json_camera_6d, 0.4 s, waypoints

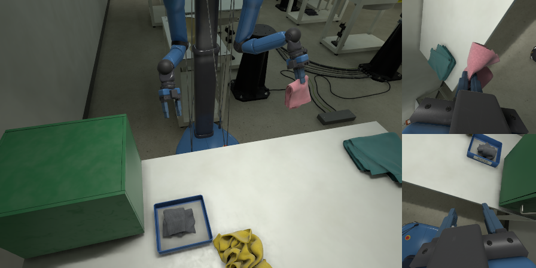R -135 -94 1062, 14 98 14, -77 19 -61, 60. L 511 -271 1124, 31 91 28, -47 -11 88, 9. Base. Camera 1731, 1 -68 -73
{"right": {"position": [-0.135, -0.094, 1.062], "rotation": [0.621, 0.021, -0.783, -0.771, 0.192, -0.607], "gripper": 0.060}, "left": {"position": [0.511, -0.271, 1.124], "rotation": [-0.829, 0.397, -0.393, -0.468, -0.108, 0.877], "gripper": 0.009}, "base": [0.000, 0.000, 0.000]}

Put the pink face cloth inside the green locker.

{"right": {"position": [-0.133, -0.093, 1.062], "rotation": [0.622, 0.024, -0.782, -0.771, 0.191, -0.608], "gripper": 0.060}, "left": {"position": [0.513, -0.269, 1.124], "rotation": [-0.831, 0.396, -0.391, -0.466, -0.110, 0.878], "gripper": 0.006}, "base": [-0.017, -0.015, 0.000]}
